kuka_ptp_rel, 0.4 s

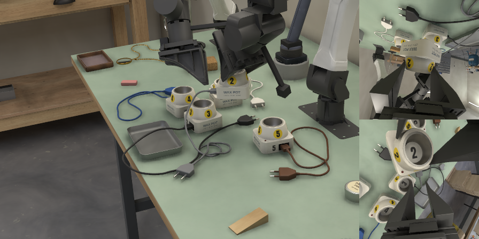R joints 52 44 53 52 77 85, 343 201 928, 13 54 -83, 44 72 54, 30. L joints -15 -15 120 76 37 -92, 284 249 945, 20 -77 -61, 97 24 2, 62. Camera 801 1421 1470, -27 -85 -44, -94 34 -7

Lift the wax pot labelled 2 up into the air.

R: PTP_REL {A1 1.35, A2 3.58, A3 -2.10, A4 -1.08, A5 -1.09, A6 1.26}
L: GRIP(51.9)
